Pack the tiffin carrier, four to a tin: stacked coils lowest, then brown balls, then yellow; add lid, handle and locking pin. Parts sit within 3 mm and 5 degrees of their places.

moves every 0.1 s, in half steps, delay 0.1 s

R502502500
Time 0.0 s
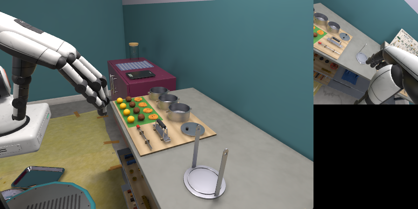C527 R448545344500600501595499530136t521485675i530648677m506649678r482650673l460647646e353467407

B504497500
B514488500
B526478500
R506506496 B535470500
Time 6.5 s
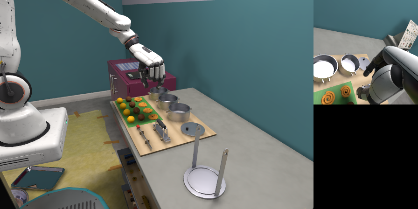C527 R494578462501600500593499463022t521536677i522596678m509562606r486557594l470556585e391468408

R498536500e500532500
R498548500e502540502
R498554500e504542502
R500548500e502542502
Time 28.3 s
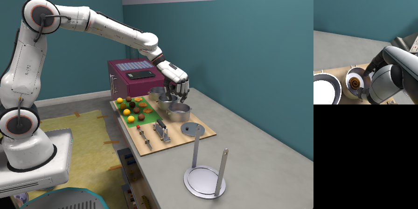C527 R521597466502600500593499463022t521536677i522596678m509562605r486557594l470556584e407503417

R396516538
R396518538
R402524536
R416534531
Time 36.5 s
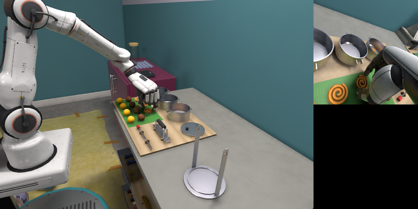C527 R488615479500600500593500463023t521535676i522598678m509561604r486557591l469556583e397500419

R500476500r500500503
R500480498
R498488498
hold
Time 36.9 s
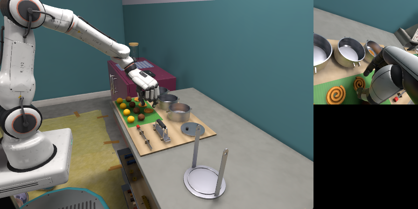C527 R488610479500600500593500463022t522536677i522597678m509561605r486557594l470555584e395500417

hold
R500502500
R500504500
R502514498
R504526498
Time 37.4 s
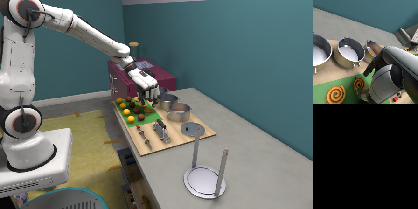C527 R488611479500600500593500463022t522536677i522597678m509561605r486557594l470555584e395499417

R504530498
R502526498
R500514498
R500506500500500498500
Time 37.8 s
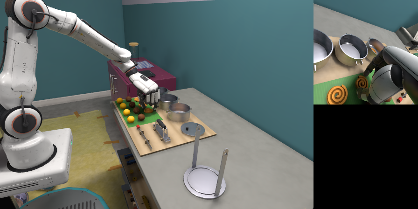C527 R489616479500600500593500463022t522536677i522597678m509561605r486557594l470555584e397500419

hold
Rt500504500i500494500
hold
Rt500504500i500494500
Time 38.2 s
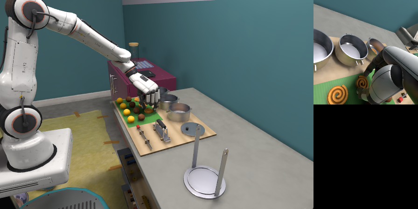C527 R489616479501600500593499463020t521537677i522595679m509561605r486557594l470555584e397500419

Rt500505500i499500500
Rt500506500
Ri500500499
Rt500507499
Rt500507500
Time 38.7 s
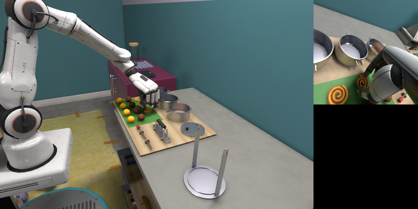C527 R489616479501600500593499463016t521540677i521594678m509561605r486557594l470555584e397500419

hold
Rt501505499
Rt501506499i500501500
Rt501504499i500498500m500500499r500500499
Rt501508498i500494499m500500496r500501496l500501497
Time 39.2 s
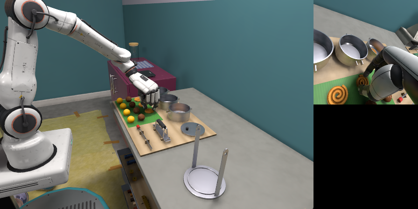C527 R489616479501600500593499463010t521546677i522594678m509562606r486557594l470555584e397500419

Rt501508498i500492499m500499495r500500496l501500496
Ri501493498m500500495r500500496l501501496
R498506498m500500495r500500496l501501496
Rm500500495r500500496
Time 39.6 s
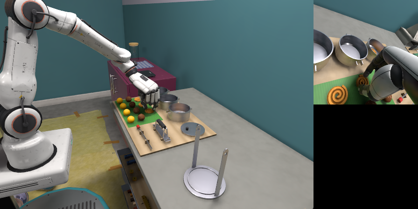C527 R489616479501600500593499463010t521546677i522594678m509561600r486557589l470556580e397500419

Rm500500496r500501496l500501497
Rm500500496r500501496l500501497
R500496498m500500496r499501496l500501497
R500480498m500500496r499501496l500501497
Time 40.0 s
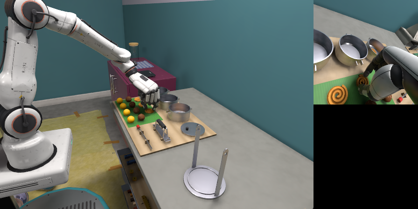C527 R489616479501600500593499463010t521546677i522594678m509562594r486558584l470558576e397500419

R500456500
R500432500m500502498r500502498l500501498
R512426495
R533434486
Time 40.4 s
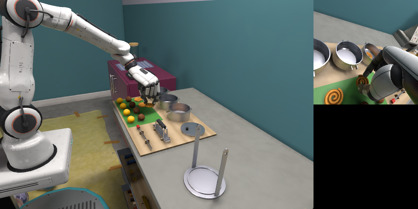C527 R490604479501600500593499463010t521547677i522594678m509563590r486559580l469559573e395499416

R558458475m500501499r499502499
R580484469
R594504464
R597510462
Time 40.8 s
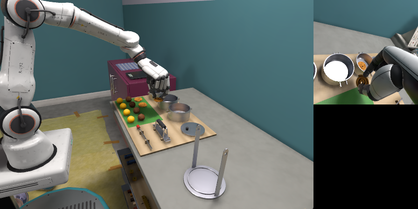C527 R504597473500600500593500463010t521547677i522594678m509564589r485561580l469560572e397499415

R592508464
R586508465
R572506470
R549506479
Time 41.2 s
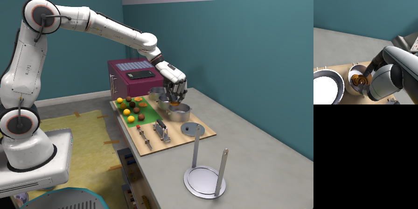C527 R523598466499600500593500463010t521547677i522594678m509564589r485561580l469560572e408503418

R527504490
R508502496
hold
hold
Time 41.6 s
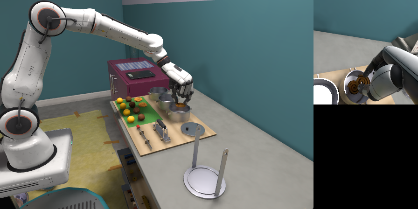C527 R528599464500600500593500463010t521547677i522594678m509564589r485561580l469560572e412505418

hold
hold
R498520500
R496540500
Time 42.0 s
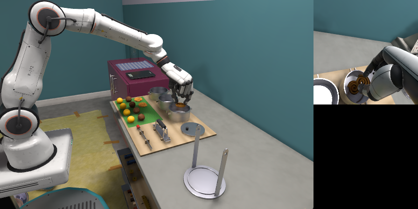C527 R528599464501600500593499463010t521547677i522594678m509564589r485561580l469560572e412505418

R496552500
R496548502
R498540500
R498528500
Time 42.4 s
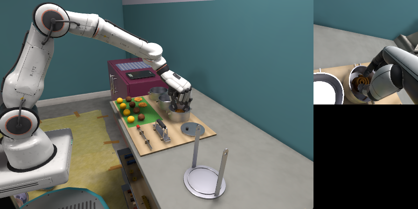C527 R528609464501600500593499463010t521547677i522594678m509564589r485561580l469560572e414506420

R498514500t500504498i500494499m500499503r500499502l501499502
Rt500498500i500497500m500497510r500497509l501498503
Rt500494500i500498500m500496511r500498507l501497510
Rt500494500i500499500m499500511r500498510
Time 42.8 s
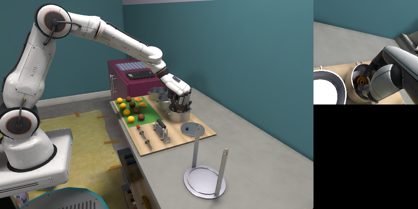C527 R528612464501600500593499463010t521546676i522593678m509561596r486558585l469558575e415507421

Rt500495500m499501507r500499507l500499506
Rt500498500m500502505r500499504l500500503
Rr500500502
Rl501499501
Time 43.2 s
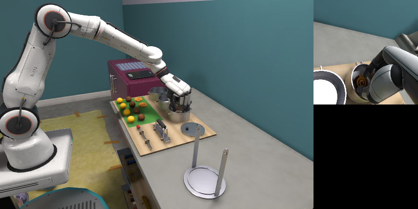C527 R528612464501600500593499463015t521541676i522592678m509562605r486557593l469556584e415507421

R500498498
R500482498
R498460500t500497500i499503500
R496436502t500495500i499504500
R492426506
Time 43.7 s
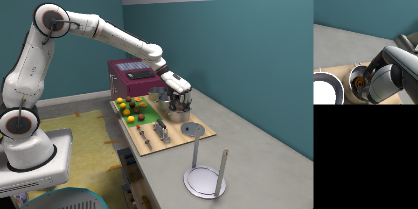C527 R528607464501600500593499463016t521540677i522593678m509562606r486557594l470555584e413506420

R462446524i500502500
R431480546
R412502561
R406510562
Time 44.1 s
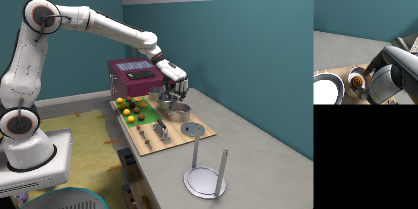C527 R520596469501600500593499463022t521536676i521596678m509562606r486557594l470555584e407503418

R404512562
R404514562
R406514562
R406516560
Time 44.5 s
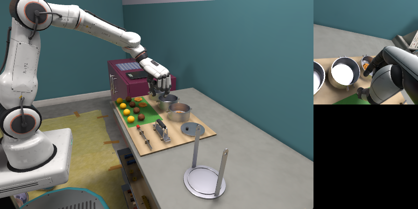C527 R501598482502600500593498463022t521536676i522596678m509562606r486557594l470555584e399501419

R412522557
R425532550
R452538531
R479540513
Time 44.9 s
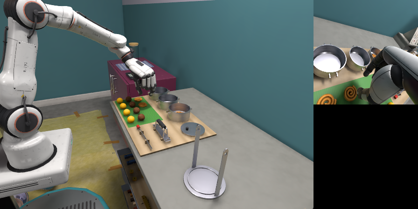C527 R482602494502600499593498463022t521536676i522596678m509562606r486557594l470555584e395501422

R494526502
hold
hold
hold
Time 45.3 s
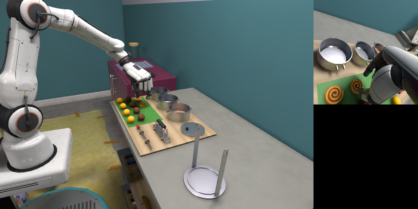C527 R480607496501600499593499463022t521536676i522596678m509562606r486557594l470555584e395502424

R502516500
R504530502
R502536502
R502532500
